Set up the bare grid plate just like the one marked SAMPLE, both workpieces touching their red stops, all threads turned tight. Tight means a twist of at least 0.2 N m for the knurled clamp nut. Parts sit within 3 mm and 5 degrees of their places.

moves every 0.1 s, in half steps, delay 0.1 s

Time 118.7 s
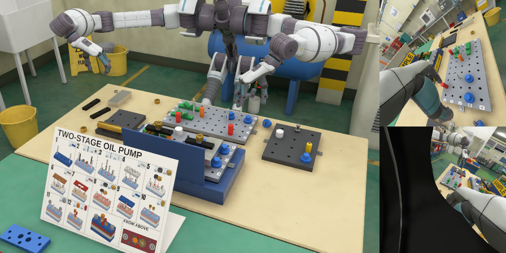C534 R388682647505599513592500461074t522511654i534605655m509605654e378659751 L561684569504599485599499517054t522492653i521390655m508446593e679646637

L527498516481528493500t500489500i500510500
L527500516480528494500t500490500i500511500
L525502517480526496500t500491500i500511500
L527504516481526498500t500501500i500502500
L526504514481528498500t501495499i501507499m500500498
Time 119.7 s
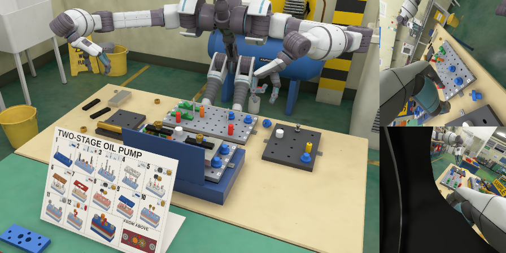C534 R388682647505599513592500461074t522511654i534605655m509605655e378659751 L574685575491586449595491469027t522475653i522410654m508445593e693650653

L523520511480528505500t500497500i500503500
L519520509480528505500t499504501i499496501m500500502
L519524509481528507500
L519526507481528507500t500502500
L517528508482528508500
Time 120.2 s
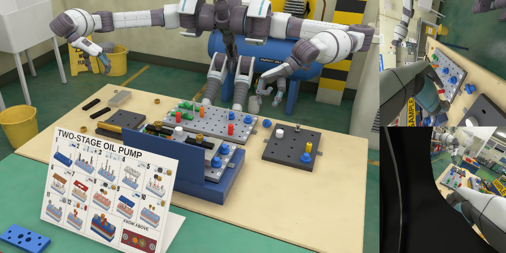C534 R388682647505599513592500461074t522511654i534605655m509605655e378659751 L579689577475575439586488450025t521474653i522411655m509446593e700652663

L516530506482528508500
L513532505483528510500
L512536501481526511500
L512538501482526513500
L510540502484528512500
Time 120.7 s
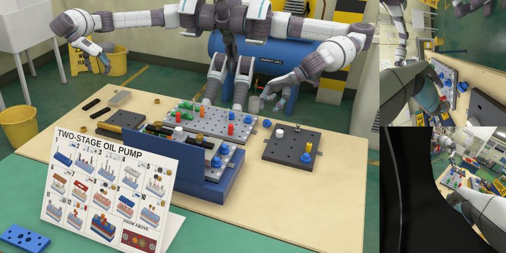C534 R388682647505599513592500461074t522511654i534605655m509605655e378659751 L582698578451560436571485431026t521474653i522410655m509446593e704653671

L507542501485526511500
L506542499487522510500
L504540498492516506500
L502530499495508504500
hold
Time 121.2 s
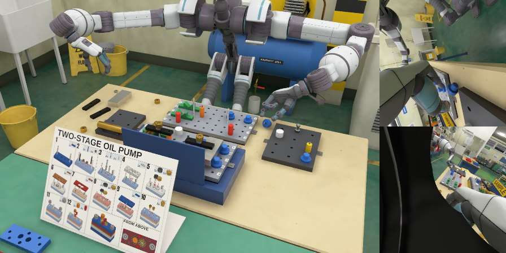C534 R388682647505599513592500461074t522511654i534605655m509605655e378659751 L583708578435548442558483421026t521474653i522410655m509446593e704655671

hold
hold
hold
L501510502497502499500
L501518502496502497500
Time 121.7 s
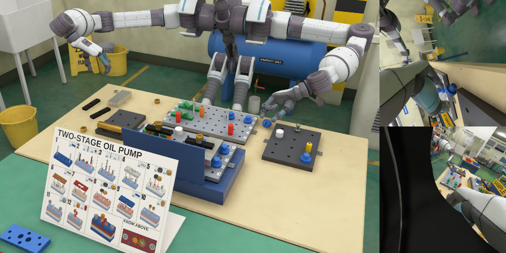C534 R388682647505599513592500461074t522511654i534605655m509605655e378659751 L583708578434547441558483421026t521474653i522410655m509446593e704655671

L501524502
L500522500
L500518500
L500514500
L500510500
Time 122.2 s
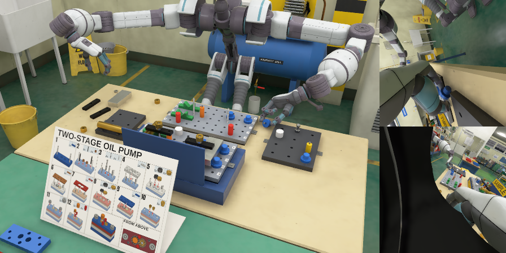C534 R388682647505599513592500461074t522511654i534605655m509605655e378659751 L583714579434547441557481420026t521474653i522410655m509446593e704656670

L500506500
hold
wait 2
Lt500497500i501505500
Lt500495500i501506500
Li501506500
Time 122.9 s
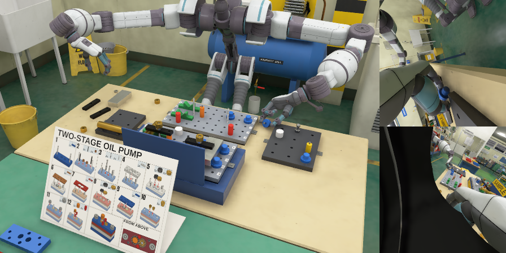C534 R388682647505599513592500461074t522511654i534605655m509605655e378659751 L583715579434547441557481420025t521474653i522411655m509446593e704656670

Lt500496500i501506500
Lt500499500i500503499
Lt500494499i500507498m500500498
Lt501489498i501512497m500501496
Lt501487497i502512497
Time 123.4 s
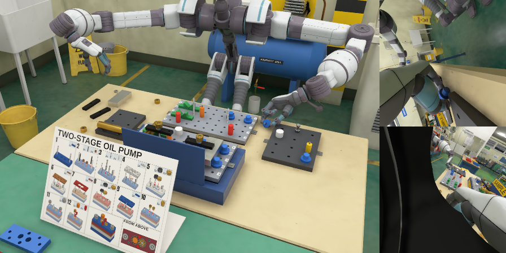C534 R388682647505599513592500461074t522511654i534605655m509605655e378659751 L583715579434547441557481420020t522471653i523416655m509446593e704656670

L500498500t501487497i502513497m500500496
L500494500t501487497m500500496
L500488500m500500496
L500482500m500500496
L500478500
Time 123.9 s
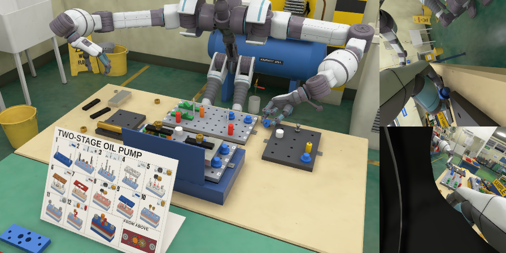C534 R388682647505599513592500461074t522511654i534605655m509605655e378659751 L583714579434547441557481420017t522469653i523417655m509446586e704656670

L500472500m500500496
L500474500
Lm500499497
hold
hold
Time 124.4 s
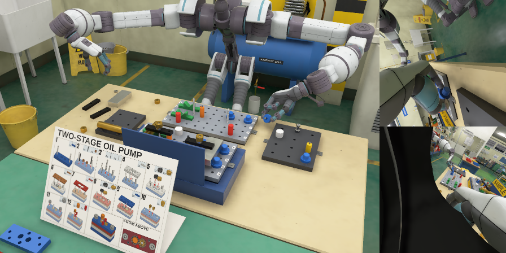C534 R388682647505599513592500461074t522511654i534605655m509605654e378659751 L583708579434547441557481420017t522469653i523417655m509446580e704655671

L497484499506490493500m500499499
L493470499515478484500
L488464497519472480500
L485468496522470481500
L483474492523470483500
